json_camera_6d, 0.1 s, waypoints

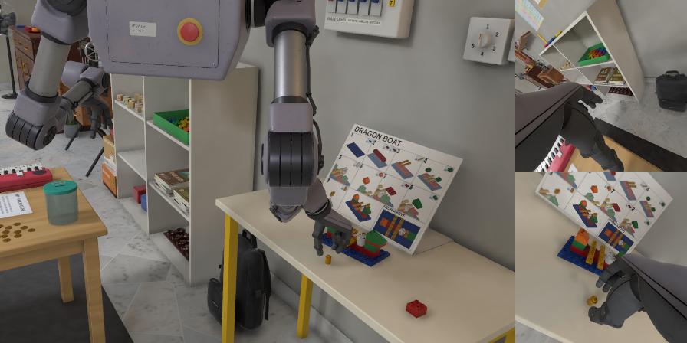R 187 204 1229, -5 94 34, 87 -13 48, 36, tips 15 21 124, 23 72 125, 5 72 125, -11 40 66, -27 38 59. L -518 -136 1543, -5 94 34, -10 34 -94, 96, tips 15 12 123, 26 -105 124, 5 -106 125, -16 -106 122, -40 -102 103. Base. Camera 647, 5 -94 -34
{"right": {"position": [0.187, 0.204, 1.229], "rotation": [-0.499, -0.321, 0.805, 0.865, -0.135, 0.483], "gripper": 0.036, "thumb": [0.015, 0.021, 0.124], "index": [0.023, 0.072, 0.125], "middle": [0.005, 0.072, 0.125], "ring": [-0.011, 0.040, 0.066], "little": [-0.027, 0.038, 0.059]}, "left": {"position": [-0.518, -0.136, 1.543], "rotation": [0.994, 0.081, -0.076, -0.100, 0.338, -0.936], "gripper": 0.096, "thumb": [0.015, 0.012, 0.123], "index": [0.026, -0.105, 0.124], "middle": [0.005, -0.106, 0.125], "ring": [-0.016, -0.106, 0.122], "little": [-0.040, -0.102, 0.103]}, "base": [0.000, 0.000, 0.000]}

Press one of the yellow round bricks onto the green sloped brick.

{"right": {"position": [0.186, 0.217, 1.234], "rotation": [-0.500, -0.321, 0.804, 0.865, -0.136, 0.483], "gripper": 0.017, "thumb": [0.015, 0.032, 0.124], "index": [0.022, 0.061, 0.125], "middle": [0.005, 0.061, 0.125], "ring": [-0.012, 0.040, 0.066], "little": [-0.027, 0.038, 0.059]}, "left": {"position": [-0.518, -0.136, 1.543], "rotation": [0.994, 0.081, -0.077, -0.100, 0.338, -0.936], "gripper": 0.096, "thumb": [0.015, 0.012, 0.123], "index": [0.026, -0.105, 0.124], "middle": [0.005, -0.106, 0.125], "ring": [-0.016, -0.106, 0.122], "little": [-0.040, -0.102, 0.103]}, "base": [0.000, 0.000, 0.000]}
